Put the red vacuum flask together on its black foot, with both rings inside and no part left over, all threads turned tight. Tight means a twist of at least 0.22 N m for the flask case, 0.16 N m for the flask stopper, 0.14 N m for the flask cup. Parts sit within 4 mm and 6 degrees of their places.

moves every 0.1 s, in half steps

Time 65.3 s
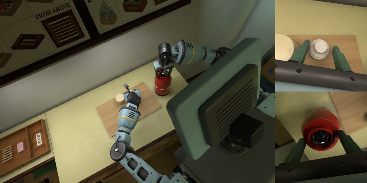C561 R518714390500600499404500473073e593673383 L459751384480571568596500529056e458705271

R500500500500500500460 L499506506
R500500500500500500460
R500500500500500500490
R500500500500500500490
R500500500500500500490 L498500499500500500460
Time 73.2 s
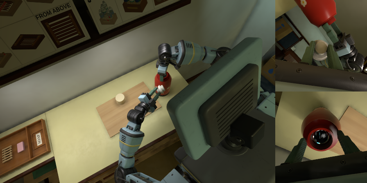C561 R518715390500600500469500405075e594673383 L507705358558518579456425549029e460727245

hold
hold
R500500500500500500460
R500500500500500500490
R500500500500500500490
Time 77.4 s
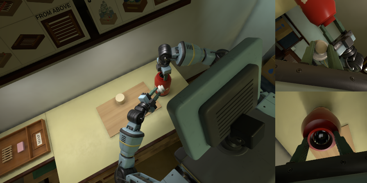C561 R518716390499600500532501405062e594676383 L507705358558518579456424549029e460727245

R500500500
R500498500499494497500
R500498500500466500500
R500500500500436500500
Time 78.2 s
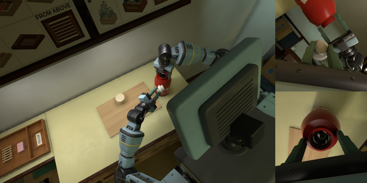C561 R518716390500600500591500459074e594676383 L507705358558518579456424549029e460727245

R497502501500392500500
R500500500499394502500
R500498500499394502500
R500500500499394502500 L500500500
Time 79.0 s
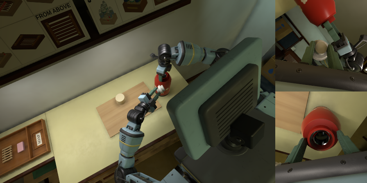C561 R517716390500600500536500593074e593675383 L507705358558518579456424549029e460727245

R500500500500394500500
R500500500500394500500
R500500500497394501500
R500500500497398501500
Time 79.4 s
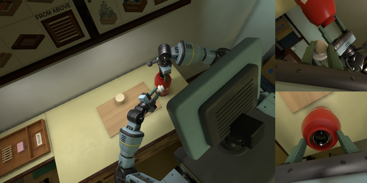C561 R518716390500600500458500591074e593674383 L507705358558518579456424549029e460727245

R500500500499422502500
R500500500500452500500
R500500500500478500500
hold
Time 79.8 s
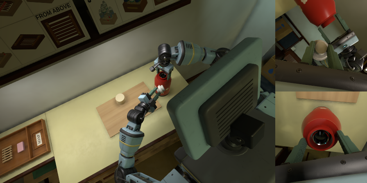C561 R518716390500600499425500566074e593674383 L507705358558518579456424549029e460727245

hold
R500502500500500500460
R500500500500500500460
R500500500500500500460
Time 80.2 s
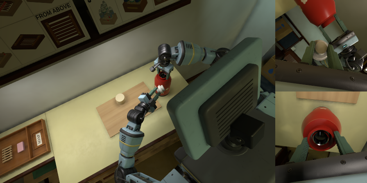C561 R518716390500600499425500566060e593674383 L507705358558518579456424549029e460727245

R500500500500500500490
R500500500500500500490
R500504500500500500490
R500506500500504500500
R500508500500530500500e502496501
R500508500500558500500
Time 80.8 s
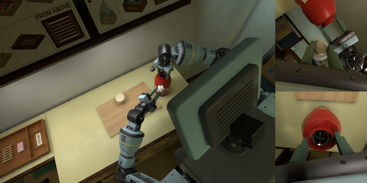C561 R518716390500600499431500572060e594674383 L507705358558518579456424549029e460727245

R500508500501582498500
R500510500501598498500
R500512500501604498500
R500514500501606498500
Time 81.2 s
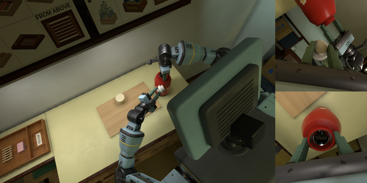C561 R518716390499600499493501600060e594674383 L507705358558518579456424549029e460727245

R500514500501606498500
R500516500501606498500
R500518500499606497500
R500520500499604497500
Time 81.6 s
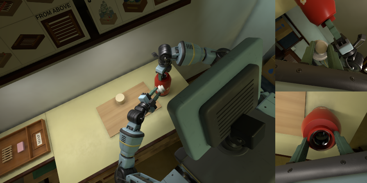C561 R517716390499600500566501575060e594675383 L507705358558518579456424549029e460727245

R500520500499604497500
R500520500499606497500
R500520500499606497500
R500518500499602497500
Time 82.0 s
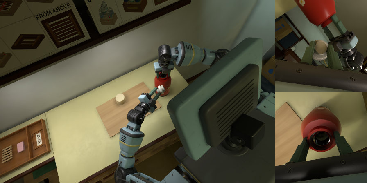C561 R517717390499600500600501507059e593676383 L507705358558518579456425549029e460727245

R501514503501576498500
R502514501499546497500
R502514501499524497500
R502514501499512497500
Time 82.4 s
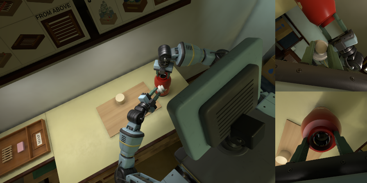C561 R517717390499600500596501471059e593677383 L507705358558518579456424549029e460727245

hold
hold
R504504502499506497519
R504496502
R501494503
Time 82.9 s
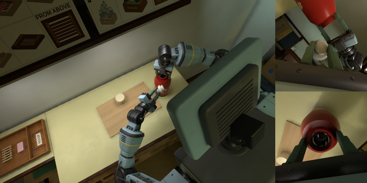C561 R518717390500600500595500469077e593676383 L507705358558518579456425549029e460727245

R500494500500502500500
R501486498
R500476500499498502500
R496470498497490507500
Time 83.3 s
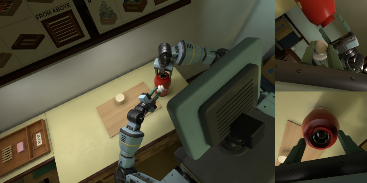C561 R518713390499600500595501469078e593675383 L507705358558518579456424549029e460727245

R497470497495480515500
R499470493495474520500
R499472488496470522500
R500474487497470525500
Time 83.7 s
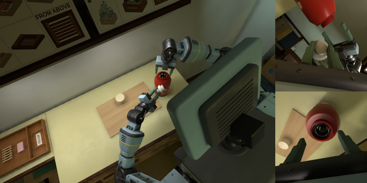C561 R517707388486599495598513487078e599674384 L507705358558518579456424549029e460727245

R500476487497470525500
R500480487500470524500
R500480487500472524500
R500480485502472525500
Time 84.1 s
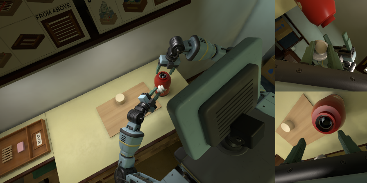C561 R517702385469595490595531509078e606677386 L507705358558518579456424549029e460727245

R502482486503472526500
R501484483503472526500
R501486483503474526482
R504488482505474527500
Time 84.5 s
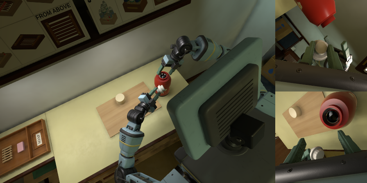C561 R517698381454588484583548529078e614680386 L507705358558518579456424549029e460727245

R504488482507474528500e542516500
R502488481509476528500
R503492479509476528500
R505494480509476528500
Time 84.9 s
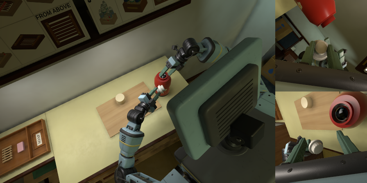C561 R518695377440577480563562547065e622684386 L507705358558518579456424549029e460727245

R505496480511478529500
R505498480513480528500
R506500478513480528500
R506502478514480531500
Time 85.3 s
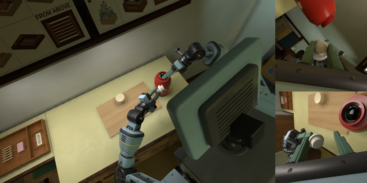C561 R519695372428565476540568562060e630690384 L507705358558518579456424549029e460727245

R505504480514482531500
R505506480515482529500
R506508478517484530500
R507510479517486530500
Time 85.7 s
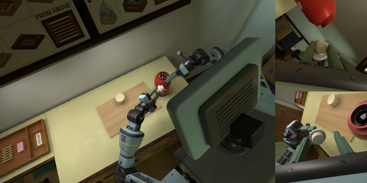C561 R521696368418550472516566574060e638696381 L507705358558518579456424549029e460727245

R507512479517486530500
R507512479517488530500
R507512479515490525500
R505510485511494518500
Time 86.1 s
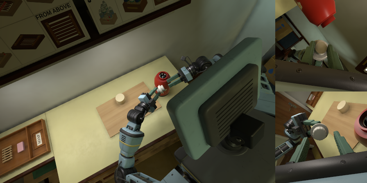C561 R522698363412536470495557582060e645701377 L507705358558518579456424549029e460727245

R502508490508496512500
hold
hold
hold
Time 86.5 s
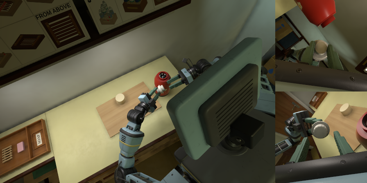C561 R523699362410532470491554584060e647703376 L507705358558518579456424549029e460727245

R491502496
R482504492
R472508489500498500500
R468510488
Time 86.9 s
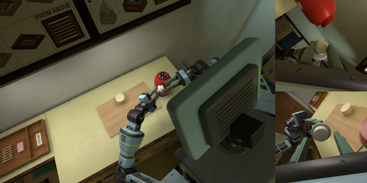C561 R518701360410532469490554584060e643704377 L507705358558518579456424549029e460727245

R472510489
R477508492
R485506495e488500503
R491504496
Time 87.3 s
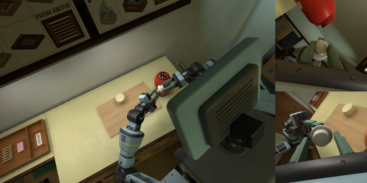C561 R514702358410532469490554584060e638706377 L507705358558518579456424549029e460727245

R496502498
hold
hold
R500498500500500500460
R500500500500500500460
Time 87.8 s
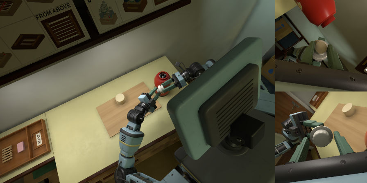C561 R514702358411532469490554584053e637706378 L507705358558518579456425549029e460727245

R500500500500500500460
R500500500500500500460
R500500500500500500490
R500500500500500500490
R500500500500500500490
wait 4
L500500500500500500521
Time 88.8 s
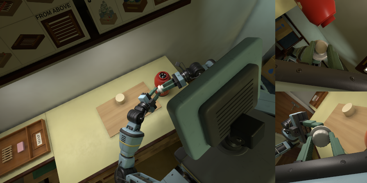C561 R513702358410532469490554584038e637706378 L507705358558518579456424549029e460727245

hold
hold
hold
L496498494
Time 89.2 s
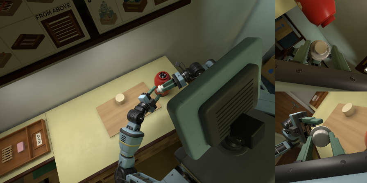C561 R514702358411532469490554584038e637706378 L507705358558518579456424549050e460727245

L490496484
R505498503 L479500479503498503500
R514494504502500496500 L468504479505498513500
R522488504507498490500 L462512487508498521500
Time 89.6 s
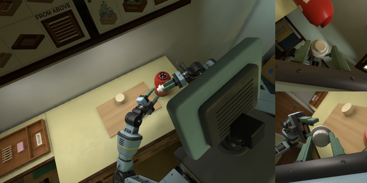C561 R515702359411533469491553584038e638705378 L503705354556519580459422547050e458726240

R530478501511498481500 L456518495511498529500
R532470497514498474500 L454524499511498534500
R526464492518496471500 L457524502512498536500
R516466494519494469500 L459524503511498538500
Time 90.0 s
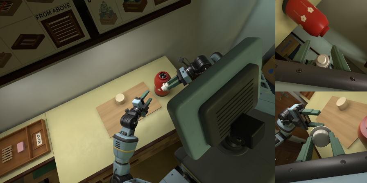C561 R521696358419551472498545589038e638695381 L493710354550525583479410539050e455724237

R509468504517494468500 L462522502509500537500
R504478520517494468500 L462522502507500536500
R498494532517494468500 L463522503507500536500e485484493
R496504538517494468500 L465522504507502536500e485484493
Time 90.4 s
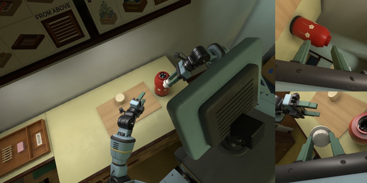C561 R522691362435573477503532595038e627686385 L485715354541532585506406533050e452721235

R495510540517492468500 L465520504507502536500
R492512541517492468500 L465518504507502538540
R493516539517492468500 L465522504505502537540
R495516540515492467500 L465522504503504537540
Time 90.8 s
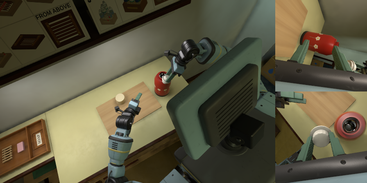C561 R521694371456588484504519598038e614679386 L477719355533539586533410528064e450718234

R494514541515492467500 L468520503502506538532
R493514543515492467500 L468520503500506538500
R493516543515492467500 L465520504500506538500
R491516544514492469500e446464488 L468518503500506533500
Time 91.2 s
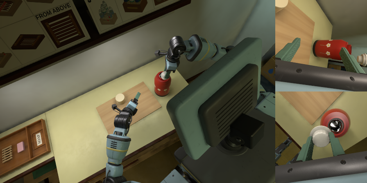C561 R520698380481598493501508600038e602673385 L470724356524546585559423525096e448715234

R491516544512494470500e451458486 L472518503500506529500
R493512539508494477500e459462488 L479512502500504524500
R494510528507496485500e474474490 L486510502499502517500
R497504516505498494500e485484495 L491504500500502509500
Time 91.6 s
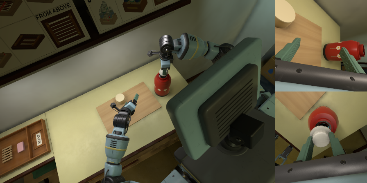C561 R518701389499600499497501600038e593665383 L465727357518550585572435523096e448713234

hold
R499500502500500500500
L499498502500500500500
hold
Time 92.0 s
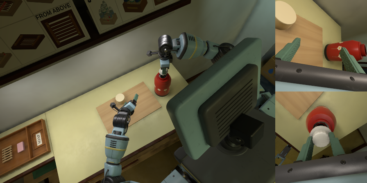C561 R517701390499600500497500600038e592665382 L464727357518550585573436522096e447713234

L502500501
hold
R501502498 L500500500499500502500
R501508498 L493504501500500504500
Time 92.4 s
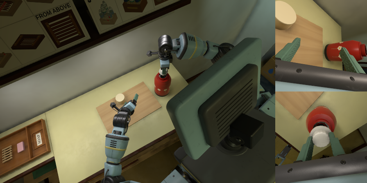C561 R517701389499600500497500600038e592665382 L464727357518551584574436523096e447713235

R500516500 L484510501500502509500
R500526500501500498500 L475516502498506519500
R500532500 L467520505496508527500
R500526500 L463524505495510531500
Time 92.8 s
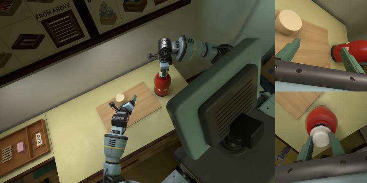C561 R517706389500600500497500600038e593667383 L459730357514554583582447520096e447712235

R500516500 L463524505494510532500
R497510501 L463522503495512535500
R497508501 L463522503493512534500
R497508501 L462522502493512534500
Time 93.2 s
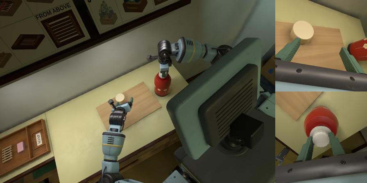C561 R517709389500600500497500600038e593669383 L451735358506560580595471515096e446709237

R500508500500504500500 L462524502491514533500e494480513
R500508500498528499500 L461524504490514531500
R500510500498558499500 L463522505492512527500
R500510500500582500500 L472520503493508519500
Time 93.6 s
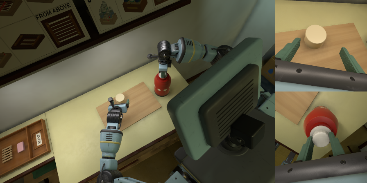C561 R517709389500600501518499598038e592669383 L443740359499566576600495506096e445706240

R500510500500596500500 L479512503495504511500
R500510500500602500500 L488506501497502505500
R500510500498604499500 L497502501
R500510500501604498500
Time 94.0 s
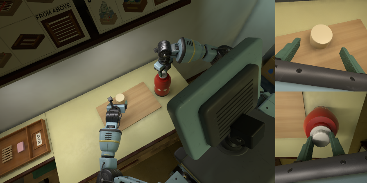C561 R517709389500600500580500560038e593669383 L440742359497567574600500504096e445705241

R500510500501602498500
R500510500501602498500
R500510500501604498500
R500510500499604497500
